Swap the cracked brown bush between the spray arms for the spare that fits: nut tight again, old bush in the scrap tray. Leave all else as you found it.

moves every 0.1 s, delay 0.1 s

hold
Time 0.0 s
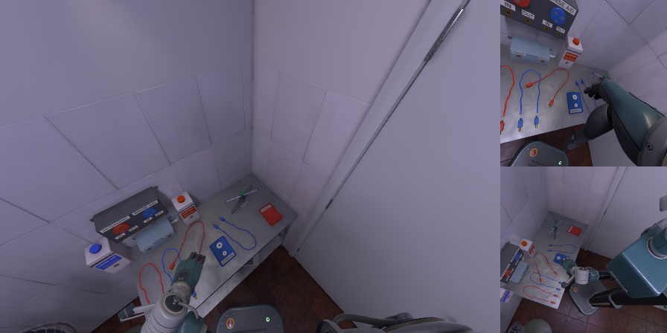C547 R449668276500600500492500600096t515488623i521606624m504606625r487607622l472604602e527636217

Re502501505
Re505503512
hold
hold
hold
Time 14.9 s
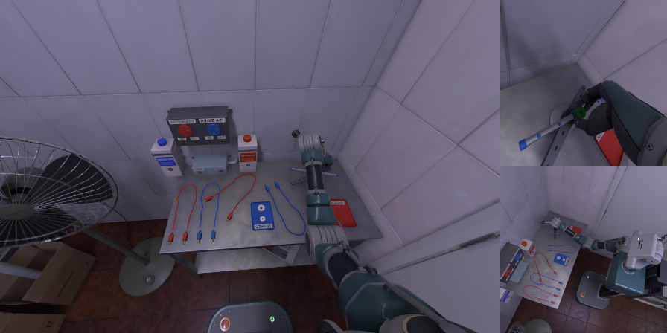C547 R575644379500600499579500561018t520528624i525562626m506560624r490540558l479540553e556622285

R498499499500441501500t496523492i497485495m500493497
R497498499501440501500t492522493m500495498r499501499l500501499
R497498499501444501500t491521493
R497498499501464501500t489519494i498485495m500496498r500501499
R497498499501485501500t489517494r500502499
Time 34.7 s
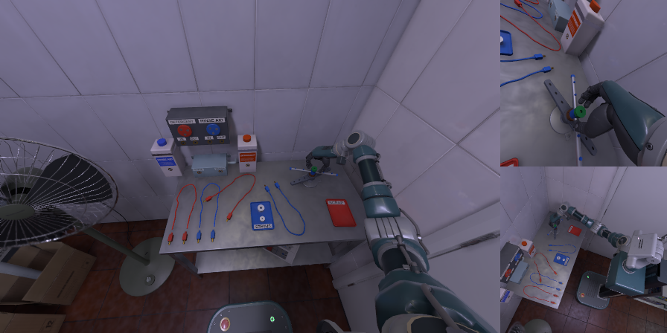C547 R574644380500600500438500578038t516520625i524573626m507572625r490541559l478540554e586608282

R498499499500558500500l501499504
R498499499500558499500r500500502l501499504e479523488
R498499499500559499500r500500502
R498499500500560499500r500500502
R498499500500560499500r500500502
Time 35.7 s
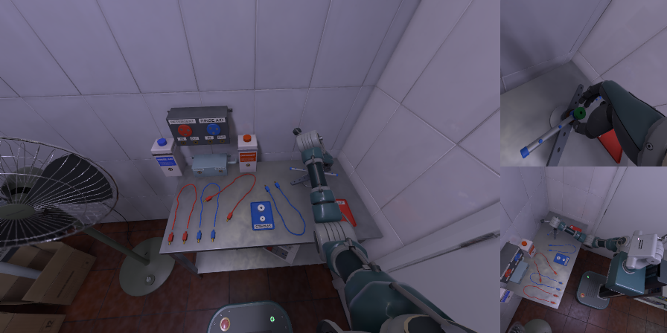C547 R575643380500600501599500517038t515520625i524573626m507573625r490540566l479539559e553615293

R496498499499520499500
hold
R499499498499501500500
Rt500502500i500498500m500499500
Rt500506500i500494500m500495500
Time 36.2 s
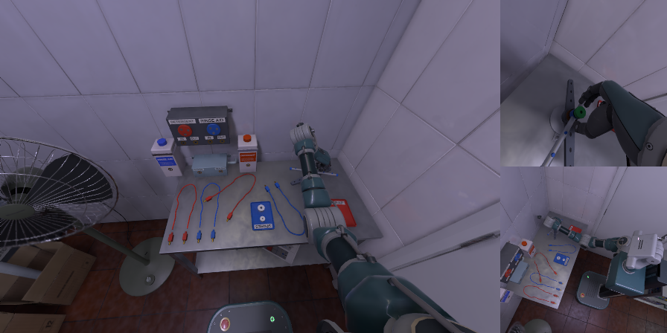C547 R574643379501600500600499498037t515521625i524573626m507572625r490540566l479539559e550612297

R499499499500499500500i500494500
R500499499500498500500t500505500i500494500m500495500
Rt500505500i500494500m500495500
R500499499500499500500t500505500i500494500m500495500
R499499499500499500500t500500499i500493500m500495500
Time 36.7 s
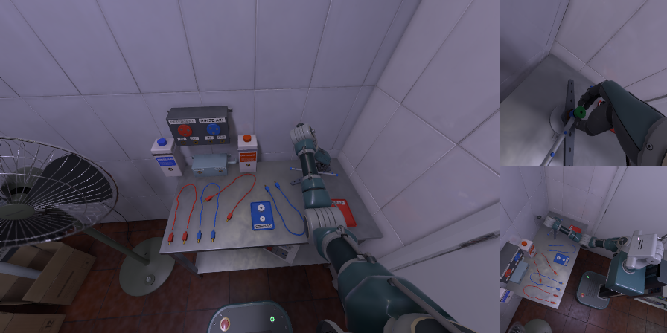C547 R574643380501600500600499500022t515528625i524565626m507565626r490540566l479539559e550612297

R499499499500498500500t500502499i500497499m499499499
R499499499500496500500t500508498i499495498m499498498r500500499
R499500499500481500500t501513497i499494497m499496498r500500497l500500497
R500499499500460501500t501515496i499492497m500495498l501500497e527520473
R500499499500446501500r500500497
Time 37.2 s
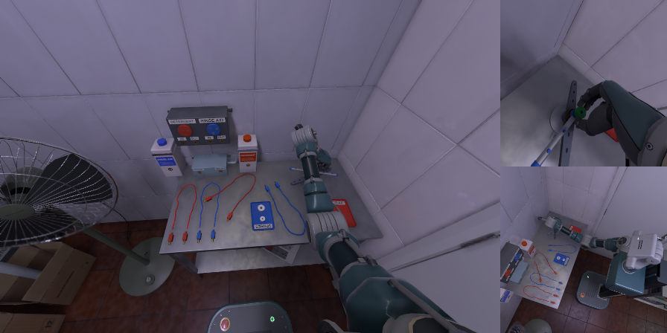C547 R575643379500600500596500528020t515529624i524563625m506564625r490540563l479539557e555617291

R500499499500442500500t501513497r500500497l501501497
R500499499501441500500
R500499499501441501500i498492498r500500497e546498474
R500499499500441501500r500501497l500500498
R500499499500441501500
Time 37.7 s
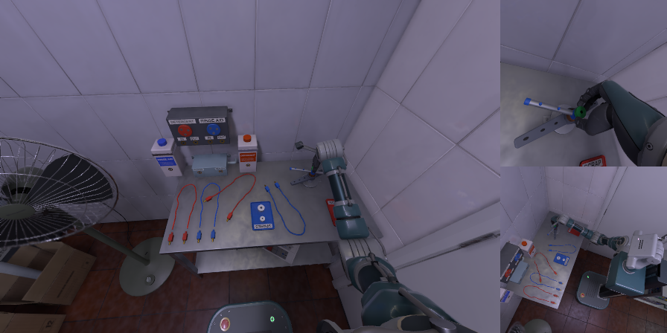C547 R574643380501600499525500597020t515529624i524564626m506564625r490540559l479540554e577619277

R500500499500441501500r500501498l500501498
R500500500500441501500
R500499500500441502500
R500499500500442502500r500501499l500501499
R500499500500446502500
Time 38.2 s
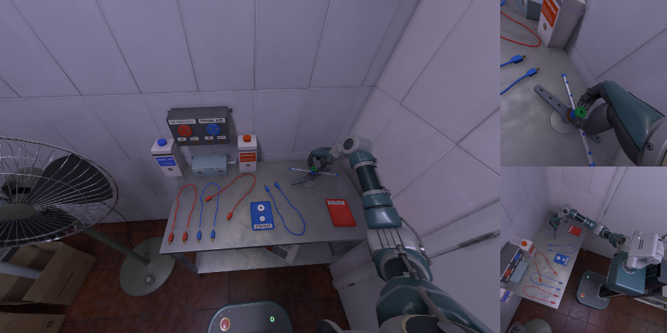C547 R574644380501600500429501570020t515529624i524564626m506564625r490541557l479541552e587606285

R499500500500452501500
R499500499500458501500r499501499
R499499499500473501500
R499499499500488500500
hold
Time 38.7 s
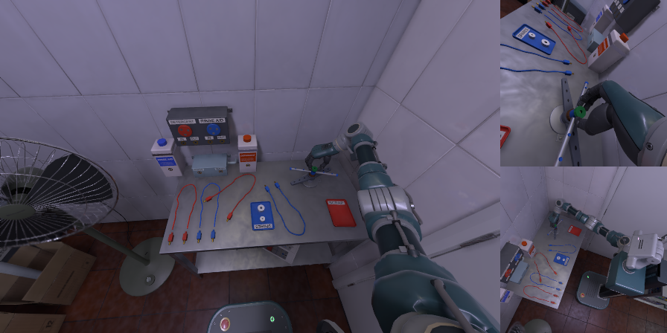C547 R574643380500600501402500519020t516529624i524564626m506563624r490542556l478542551e581591300

hold
R499499499499501500500t499510497i499493498m500497499
R499499499500502500500t500504499i500497499m500499500
R499499499500504500500t500499500i500501500m500501500
R499499499500508500500t500499500
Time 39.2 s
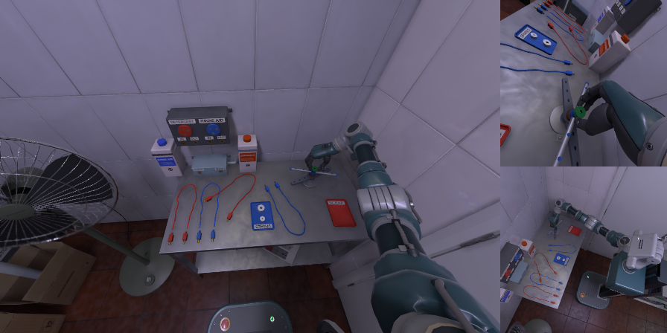C547 R574643380500600501402500521021t516528624i525565626m506564625r490542556l478542551e581592300

R499500499499522500500t500498500i499502500m500502500
R499500498500537500500t500498500i500502500m500503500
R500499497500547500500t500496500i500506500m500506500r500500501l500500501
R500498497500552500500t500494500i500507500m500507500r500500503l501498503e509534460
R498499498500555500500t499495500r500499503l500499503
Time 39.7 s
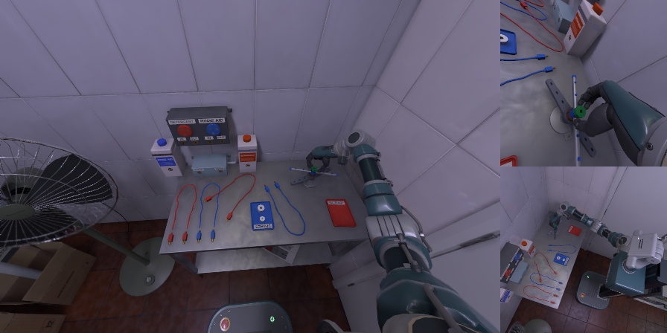C547 R574643380500600500434500575032t516523625i524571626m506570625r490542557l478541552e587607283

R497499499501556500500r500498507l501498505
R498499499501556499500l500499503e484523485
R498499499500557500500r500500504l500500503
R498499499500559500500r500500502l500500502
R498499500500559499500r500500502
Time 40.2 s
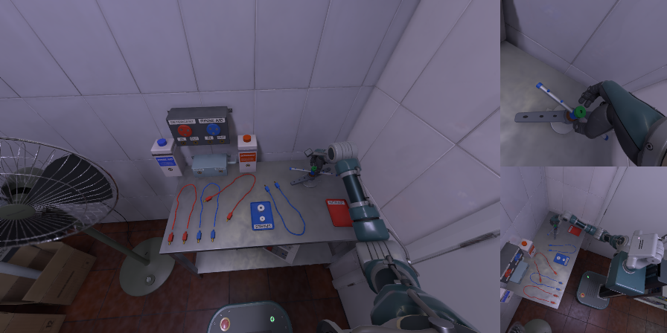C547 R574643380499600500528500596038t515520625i524573626m506572625r490541564l478540557e578619277

R498499500499559499500
R498500499499559499500m500501501l501500501
R498499499499560499500
R498499499499560499500
R497498499499550499500
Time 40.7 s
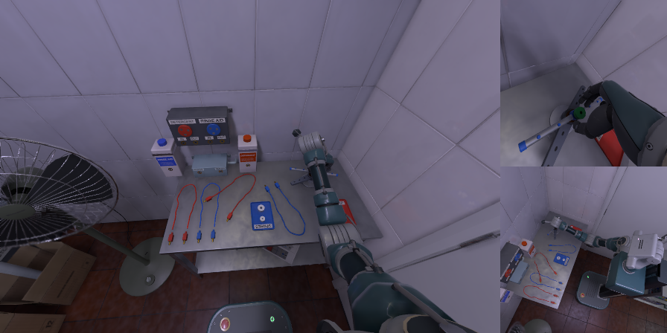C547 R575643380500600501597500524038t515520625i524573626m506573626r490540566l479539559e556616292

R496498499499528499500
R497498498499510500500
R499499498
R499500499499500500500
hold
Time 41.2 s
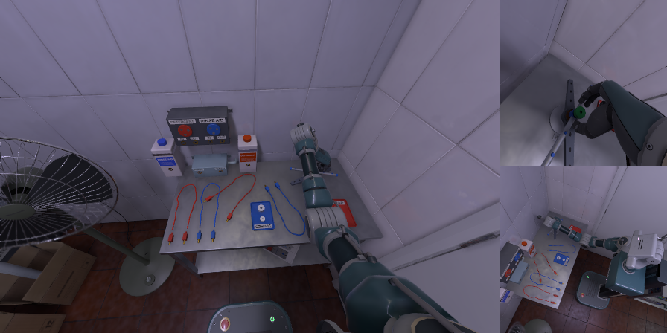C547 R574643380500600500600500498038t515520625i524573626m506573626r490540566l479540559e551611297

hold
R499499499500499500500t500505500i500494500m500495500
Rt500506500i500493500m500494500
R499499499500499500500i500493500m500494500
R499499500500499500500t500505500i500493500m500494500
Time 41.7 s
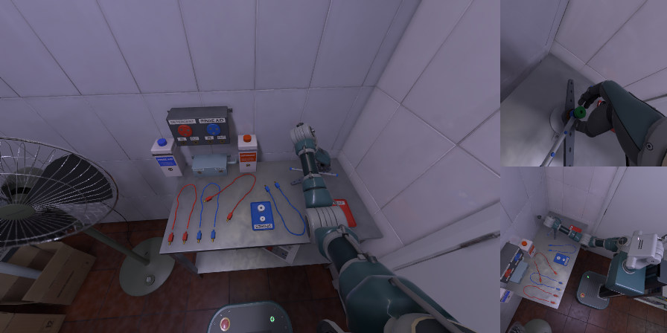C547 R574643380500600500600500500027t515525625i524567626m506568626r490540566l479540559e551611297

R499499499500499500500t500505500i500493500m500494500
R499499499500498500500t500505500i500497500m500494500
R499499499500497500500t500501499i499496499m500498499
R499499499500493500500t500506498i499494498m500497498r500500499
R499500499500475500500t500510497i499492497m500496497r500500497l500500497e518514483
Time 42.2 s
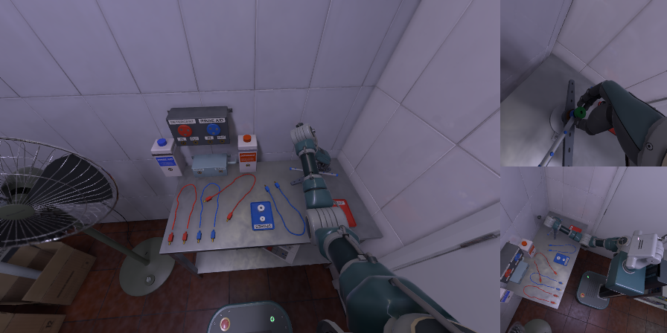C547 R574643380500600499600500505021t515528624i524563626m506564626r490540566l479540559e552612296

R500499499501456500500i499493498
R500499498501444501500t501509498r500500497
R500499498500441501500m500496499r500500497l501501498
R500499499500441500500t501511498i499493498m500495499l501501498e545503470
R500499499500441500500t500512497i498492498r500500497l501501498
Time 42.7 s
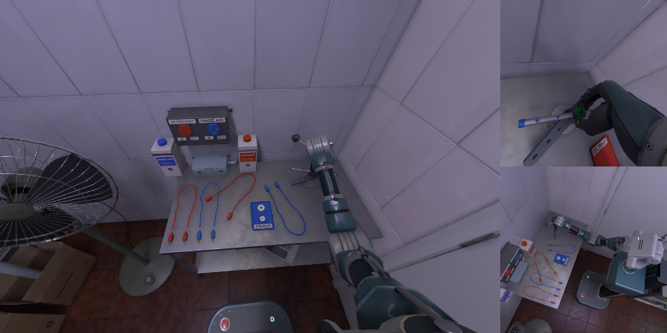C547 R574643380501600499557500583019t516529624i524563626m506563625r490540561l479540555e571620280

R500499499500441501500m500494498r500501497l500500498
R500499499500442502500i498491497l500500498
R500499499501443502500r500501497l500500498
R500499499501443501500l500501498
R500499500500444501500
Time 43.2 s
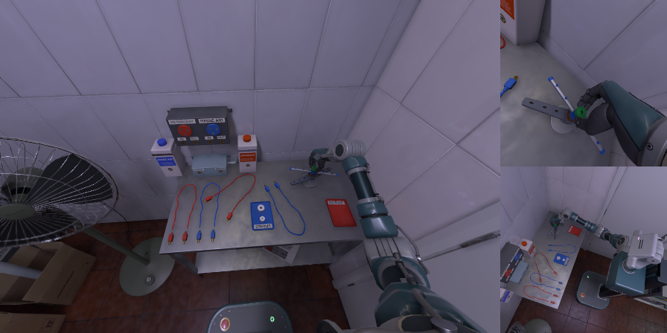C547 R574643380501600500459500591019t516529624i524563626m506563625r490541557l478541552e587611278

R500499500500445501500i499492498r500501499
R500498500500448501500
R500496500500452501500
R500495500500459501500
R499495499500475501500
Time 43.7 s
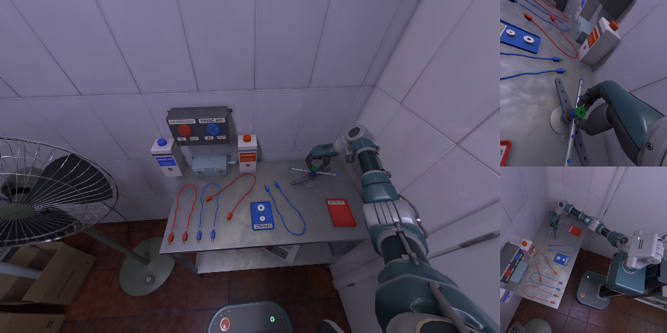C547 R574643380500600500404500526019t517529624i524563626m507563625r490542556l478542551e582594298

R499495499t498513496m499496498r499501499
hold
hold
R499498499t498508498i499494498m500497499
R499499499500502499500t500502500i500498500m500499500
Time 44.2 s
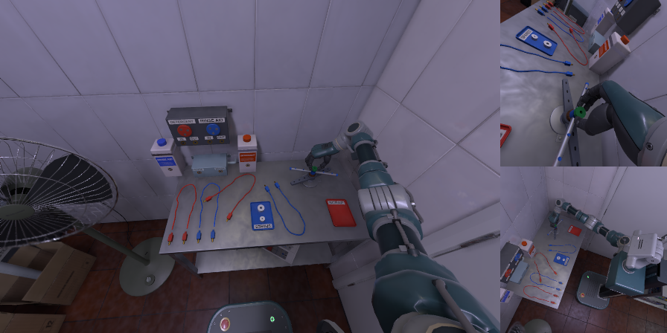C547 R574643380499600500402499518019t516529624i524563626m506563625r490543556l478542551e581591300

R499499499500504499500t500499500i500501500m501500500
R499499499500508500500t500499500i500502500m500501500
R500500499500523500500t500498500i500502500m500502500
R500500498500538500500t500498500i500503500m500503500
R500500497500548499500t500494500i499507500m500507500r500499502l500499501
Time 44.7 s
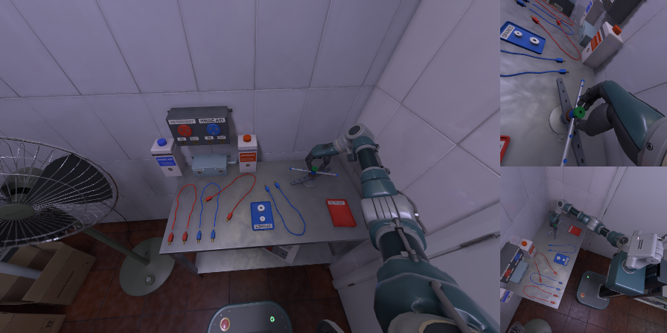C547 R574643380500600500412500548025t516526625i525566626m506565626r489543556l478542551e586600291

R499499498500553499500t499493500i499508499m500508500r500499504l500499504e510532460
R498499498501556500500t499496500l500499503
R498499499501556500500r500499506l501499505
R498500499500556500500i500501500r500500504e484522487
R498499500500558500500i500499500r500500503l500500503
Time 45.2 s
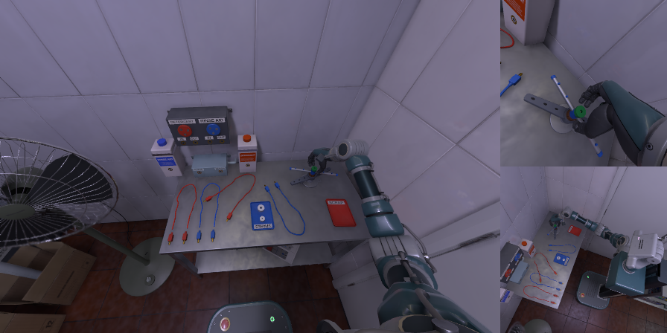C547 R574643380500600500489500599038t516521625i524574625m506573626r490541562l478540557e586613276

R498500499500559500500i500499500r500500502l500500502
R498499499500559499500r500500502
R498499499500559499500
R498499500499560499500r500500501l501500501
R498499500499560499500r500499501
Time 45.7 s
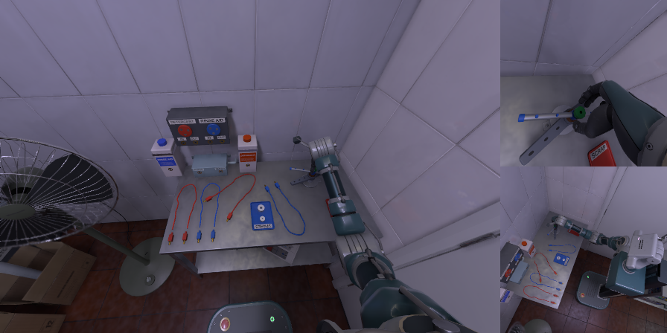C547 R575643380500600501580500560038t516521625i524573625m506573626r490541565l478540559e566619284

R497499500499559499500l501499501
R497499499499548499500r500499501
R497499498499526499500
R498499498499509500500
R499499498499501500500
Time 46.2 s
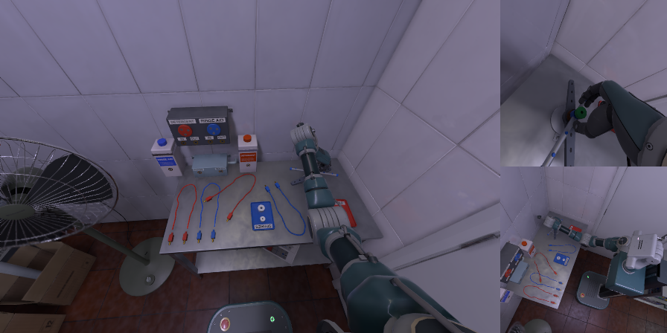C547 R574643380500600501600500499038t516521625i524573625m506573626r490540566l479539560e553611297

hold
Rt499506500i500495500m500494500
hold
R499499499500499500500t500506500i500495500m500494500
Rt500505500i500495500m500494500
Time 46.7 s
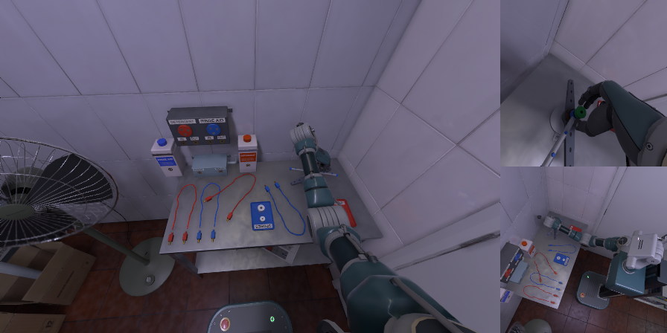C547 R574643380500600500600500499027t515526625i524568625m506568626r490540566l479539560e553611297

R499499499500499500500t500505500i500495500m500494500
R499499499500498500500t500505500i500494500m500494500
R499499499500498500500t500500499i500497500m500500499
R499499499500497500500t500506498i500497499m500496498r500500499
R499500499500487500500t501511497i499496498m500494497r500500497l500500498
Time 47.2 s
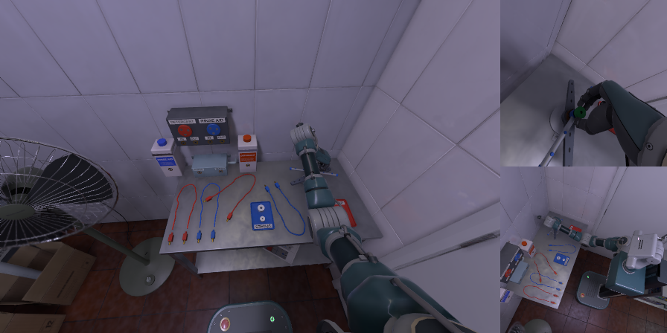C547 R574643380500600500600500502022t515528625i524564626m506565626r490540566l479539560e553612297

R500500499500466500500m500494498l501500497e525517477
R500499498500450501500r500500497
R500499498500442501500i499496499r500500497l501501497
R500499499500441501500t500512497i499495499m500494498r500500497
R500499499501441500500t499513496i499494498r500500497l500500498e546499472
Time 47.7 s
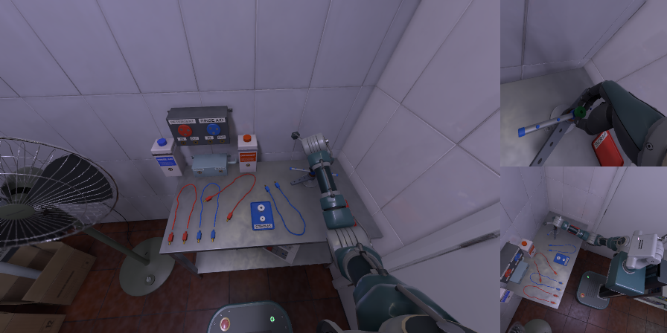C547 R574643380500600499566501575020t516529625i524565625m506564625r490540561l479540555e569619282

R500499499501441501500i499493498r500501497l500500498
R500499499501441501500m500493497l500500498
R500499500500442501500r500501497l500501498
R500499500500443501500l500501498
R500499500500444502500
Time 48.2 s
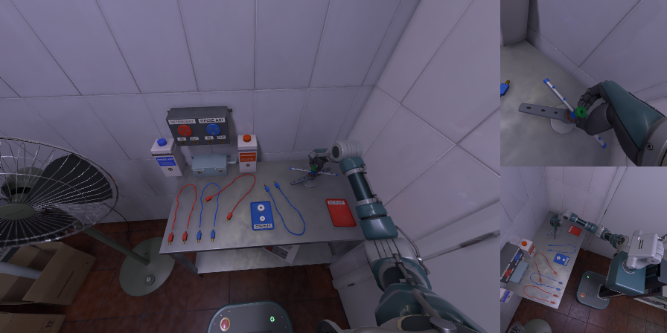C547 R574643380501600499470501595020t515529624i523564625m506564625r490541557l478540552e588611277

R500499500500444502500r500501499l500501499
R500498500500445501500
R500497500501449501500
R499495500500453501500m500494498r499501499l500501499
R499494500500465501500
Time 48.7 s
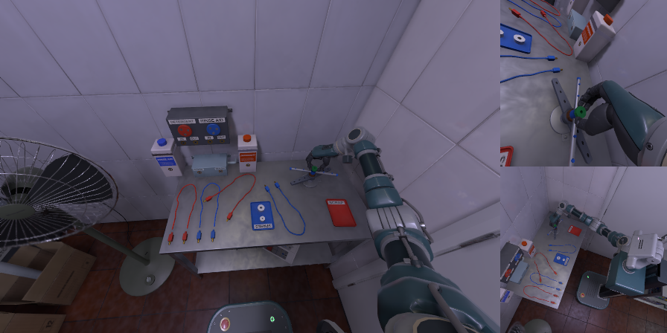C547 R574643380500600500406500533020t516529624i524564625m506563625r490542556l478541551e584596295

hold
R498495499500495500500
hold
R499495499500500500500
Rt498512497r500501500
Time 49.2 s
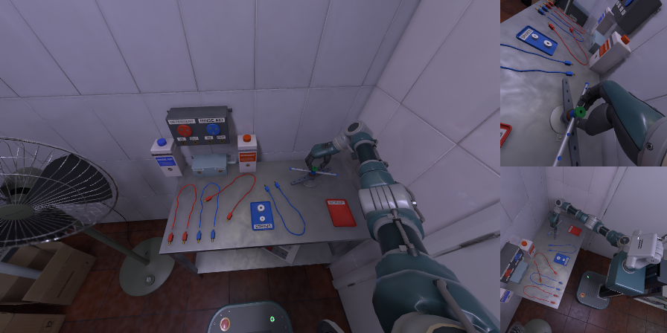C547 R574643380500600500402500518020t516529624i524564625m506564626r490543556l478542551e581591300

R499497499t499506499i500497499m500497499
R499499499500501500500t500499500i500501500m500500499r500499500
R499499499500503500500m500501500r500499500
R499499498500505500500t500498500i500502500m500502500
R499500498500514500500t500498500i500502500m500503500
R499500498500528499500t500497500i500503500m500504500
R500501497500541499500t499494500i500506500m500508500r500500503l500499501
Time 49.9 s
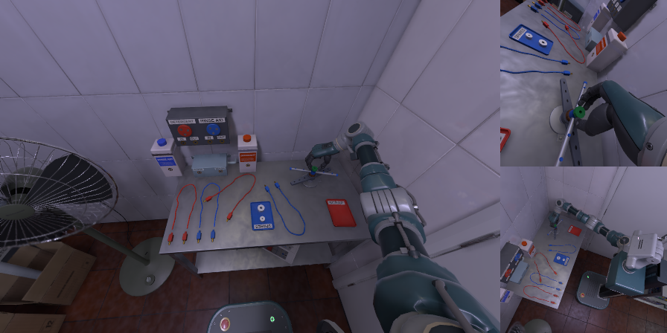C547 R574643380500600500405500532026t516526625i524567625m506566625r490542556l478542551e585597294

R500500497500550500500m500506500r500499504l501498505
R499500498501554500500r500498508l501498504e505532463
R498499499501555500500r500499506l501498506e490533472
R497499499500556500500
R498500499500558500500r500500502l501500504e475525491
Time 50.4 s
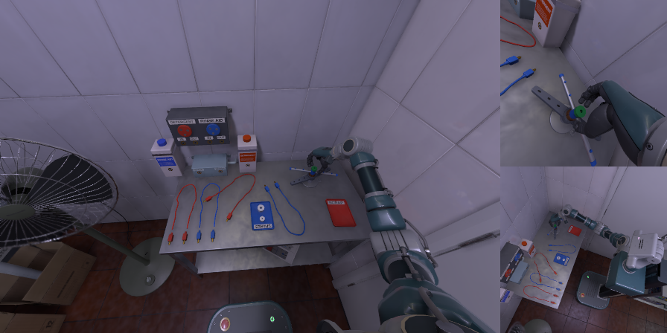C547 R574643380500600500467500594037t515521625i524573625m506573625r490540563l478539556e586613277

R499499500500557499500r500500502
R498499499500553499500
R498499499500540499500l500500501
R498500499500521499500
R499500499499507499500
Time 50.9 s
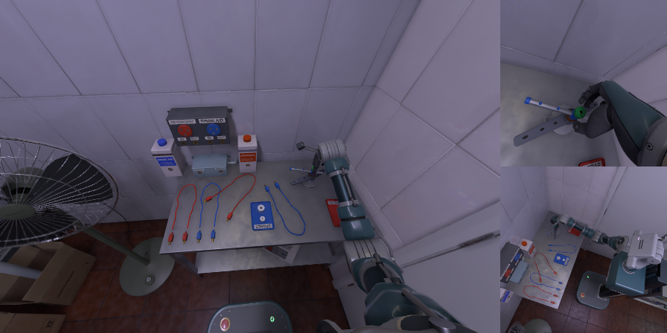C547 R574643380500600501549499587038t515520625i524573625m506573625r490540566l479539560e573620278

hold
hold
R499499499500499500500t500506500i500495500m500495500
hold
R500499499500499500500t500506500i500495500m500495500
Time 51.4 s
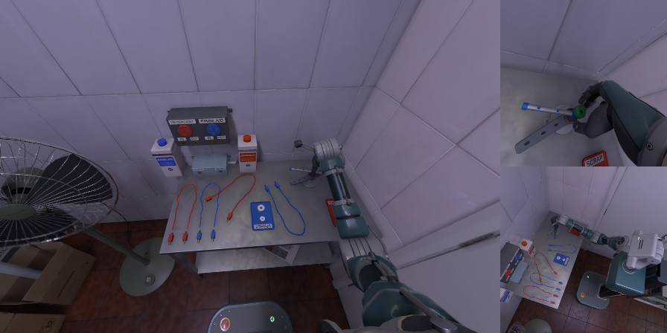C547 R574643380500600500551499586033t515523625i524570625m506571625r490540566l479539560e573620279

R499500499500499500500t500505500i500495500m500495500
R499499499500498500500t500505500i500495500m500495500
R499499499t500505500i500495500m500495500
R499499499500498500500t500499500i500499500m500494500
R499499499500495500500t500504499i499497499m500498499
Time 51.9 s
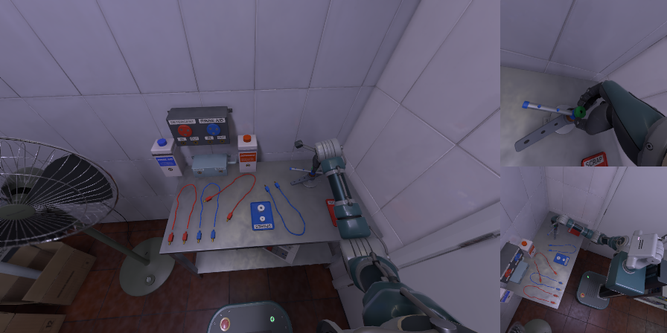C547 R574643380500600500549500587021t515528625i524565626m506564626r490540566l479539560e573620279

R499500499500482500500t500510497i499495498m500497498r500500498l500500498
R499500499500467500500t501515496i499493498m500495497r500500497l501500497
R500499499500454500500
R500499499500446501500i499493498r500500497l501501497
R500499500500443501500r500500497
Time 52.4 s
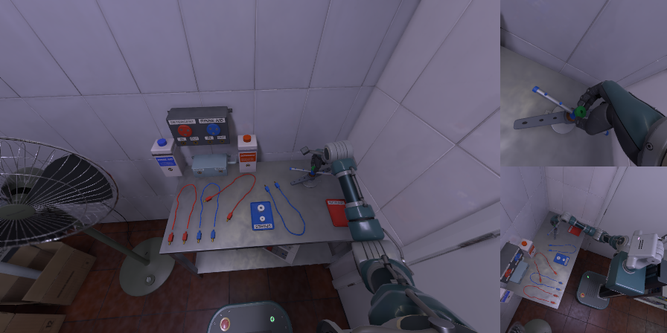C547 R574643380501600500499500600019t516530624i524564625m507564625r490540563l479539557e584615276

R500499500500443501500l500500498
R499499500500443501500m499494498r500500497l500500498
R499499500500443501500
R499497500501446501500r500501497l500501498
R498495500501452501500
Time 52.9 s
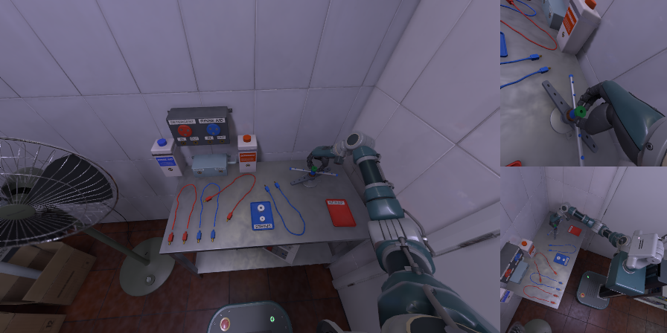C547 R574643380500600500415500553019t516530625i524564625m506563625r490540559l479540554e585599292

R498494499500468501500t499513496m500496498r500501498l500501498
R498494499500486500500
hold
Rt498513496r500501499l500501499
Rt498511497i499494499
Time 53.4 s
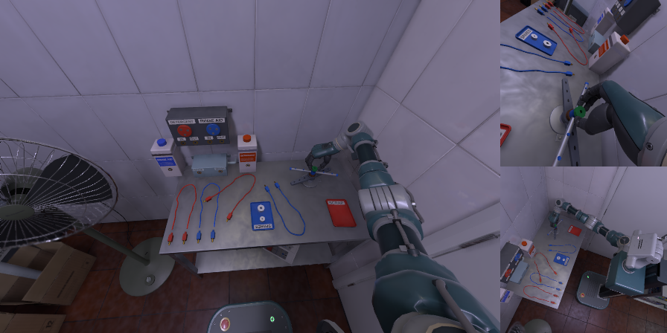C547 R574643380499600500402499518019t517530624i524564625m506563625r490541557l478541552e581591300

R498497499t499504499i499497499m500498499
R499499499500501500500t501500500i500500499m500501500r500499501l500499501
R499499499500503500500t500499500i500501500
R499499498500506500500t500499500i500502500m500502500
R499500498500517499500t500498500i500503500m500503500
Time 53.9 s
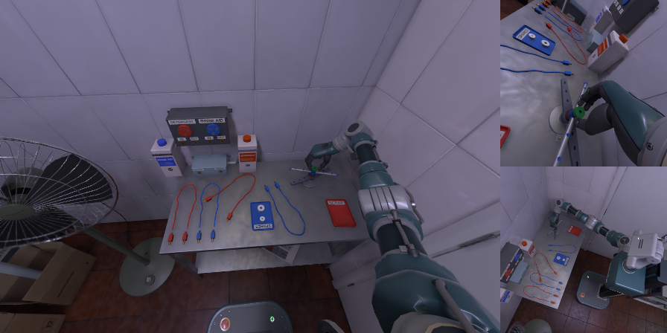C547 R574643380499600500403499523023t517527625i524566626m506564625r490541557l478541552e582592299

R500501498500530499500t500496500i500504500m500505500
R500501497500543500500t499492499i500506500m500508500r500500503l500500502
R500500497500551500500l500500503e513535458
R499500497500555500500t499497499r499501505l501499505
R498499498500556500500t499500500r500499505
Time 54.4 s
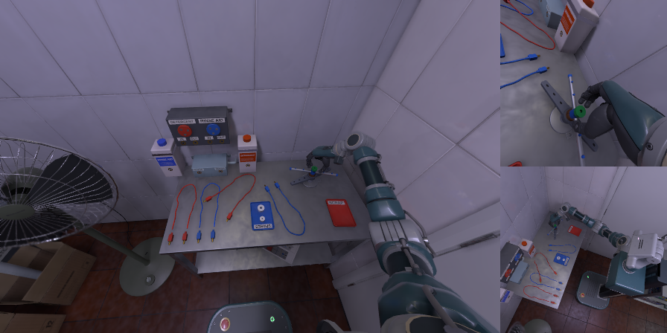C547 R574643380500600500444500583038t516520624i524573625m506573625r490541561l478541555e588608281

R497499499501557500500m501500500l500500502e489523481
R497499499501558500500r500499503l500500502
R498499499500555500500r500500502
R499499500500551500500l501499502
R498500500500537499500
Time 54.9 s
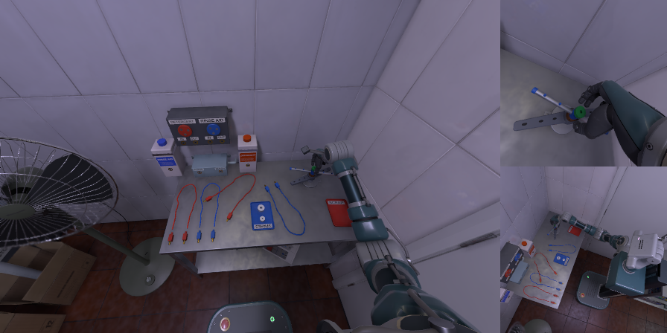C547 R574643380499600501537499593038t515520624i524573625m507573625r490540566l478540559e579618277

R498500499499518499500
hold
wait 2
R499499499500500500500
Rt500503500i499496500m500497500
R499499499t500505500i499495500m500495500
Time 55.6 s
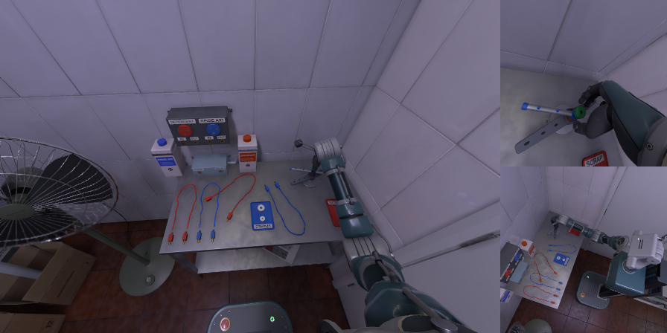C547 R574643380500600500551500586038t515520624i524573625m507573625r490540566l479539559e575619279

R499500499500499500500i500495500
Rt500504500i500495500m500495500
R499499499500498500500t500504500i500495500m500495500
R499499499t500504500i500495500
R499499499500498500500t500504500i500495500m500495500
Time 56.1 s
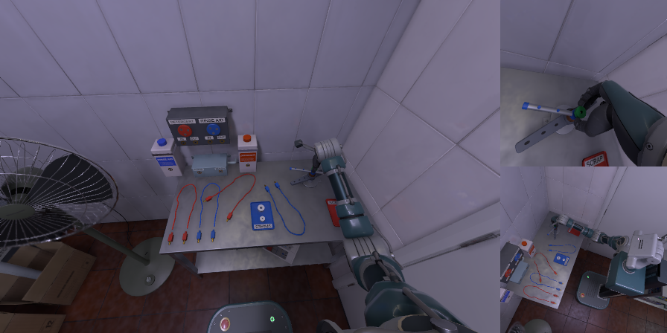C547 R574643380500600500549500587024t515527624i524565626m507565625r490540566l479539559e575619279

R499499499500498500500t500501500i500498500m500499500
R499499499500494500500t500506499i499496499m499497499r500500499l500500499
R499500499500481500500t500511497i499494498m499496498r500500497l500500497
R500500499500466500500t501513496i499493497m500494497l501500497
R500499499500453500500t501513496i499492497m500493497r500500497
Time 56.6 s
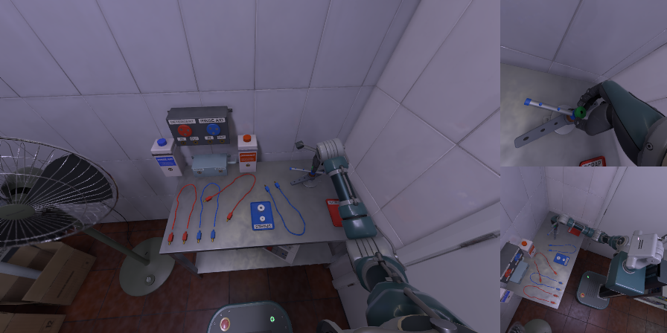C547 R574643380500600500532500595020t515529624i524564626m506564625r490540564l479539557e581617277

R500499499500445500500m500493498r500500497l501501498
R500499499500443501500l500500498
R500499499500443501500t500512497i499492498r500500497l500500498
R500499500500444501500r500500497l500500498
R500499500501444501500
